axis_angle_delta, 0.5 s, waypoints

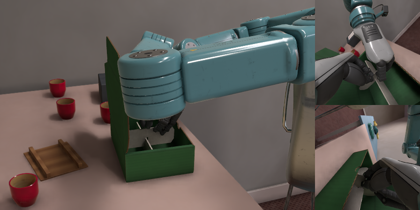R 446 184 73, 30 44 -85, -69 72 12, 0, tips 16 39 124, 25 49 125, 5 54 125. L 464 212 96, -7 14 -99, -78 61 14, 0, tips 15 -40 124, 22 -50 125, 4 -49 125. Base. Camera -68 933 525, 53 -75 -39, -82 -57 0

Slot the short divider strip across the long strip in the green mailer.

right position: 0.0 0.1 -0.9; rotation: 0.03 0.27 -0.96 2.0; thumb: 0.5 2.0 -0.8; index: -0.6 -1.3 -0.7; middle: 0.0 -0.5 -0.3
left position: 0.0 0.2 -1.8; rotation: -0.03 0.08 -1.00 0.9; thumb: 0.1 -0.3 -0.1; index: -0.1 0.2 0.0; middle: 0.0 0.0 0.0
